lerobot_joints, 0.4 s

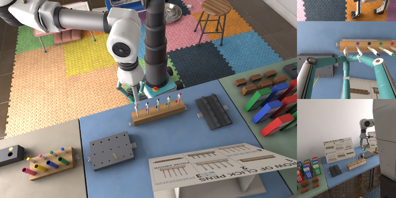R joints 59 69 -73 127 73 -87 5, 449 -312 945, 0 0 -100, 62 79 0, 0, tips 0 -7 198, 5 3 199, -5 3 199. Torso joints 447. Camera 827 -406 1556, -50 20 -84, 43 90 -4
{"j1.pos": 58.9, "j2.pos": 68.8, "j3.pos": -72.8, "j4.pos": 126.9, "j5.pos": 73.4, "j6.pos": -86.9, "j7.pos": 5.0, "grip.pos": 0, "thumb_x.pos": 0.0, "thumb_y.pos": -6.7, "thumb_z.pos": 198.4, "index_x.pos": 5.4, "index_y.pos": 2.7, "index_z.pos": 198.7, "middle_x.pos": -4.9, "middle_y.pos": 2.8, "middle_z.pos": 198.9, "t1.pos": 446.6}

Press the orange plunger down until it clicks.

{"j1.pos": 60.6, "j2.pos": 66.7, "j3.pos": -71.5, "j4.pos": 136.4, "j5.pos": 75.1, "j6.pos": -92.1, "j7.pos": 15.7, "grip.pos": 40, "thumb_x.pos": 0.0, "thumb_y.pos": -41.1, "thumb_z.pos": 200.2, "index_x.pos": 35.4, "index_y.pos": 20.7, "index_z.pos": 199.7, "middle_x.pos": -35.9, "middle_y.pos": 20.8, "middle_z.pos": 199.9, "t1.pos": 446.7}
